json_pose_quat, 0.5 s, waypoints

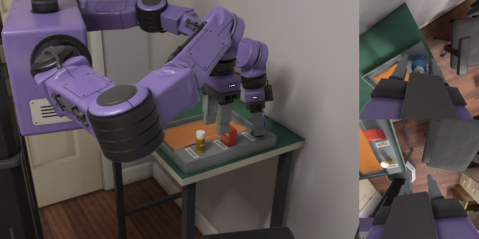R 379 -291 961, 0 0 -100, 21 -98 0, 42. L 579 -125 841, 18 -9 -98, -47 -88 0, 55. Base. Camera 69 -1037 1382, 26 85 -46, 96 -29 0
{"right": {"position": [0.379, -0.291, 0.961], "rotation": [0.000, -0.994, -0.107, 0.001], "gripper": 0.042}, "left": {"position": [0.579, -0.125, 0.841], "rotation": [0.024, 0.965, -0.241, 0.098], "gripper": 0.055}, "base": [0.000, 0.000, 0.000]}

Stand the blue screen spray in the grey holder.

{"right": {"position": [0.379, -0.290, 0.961], "rotation": [-0.002, -0.995, -0.103, 0.002], "gripper": 0.041}, "left": {"position": [0.569, -0.110, 0.945], "rotation": [0.023, 0.967, -0.236, 0.096]}}
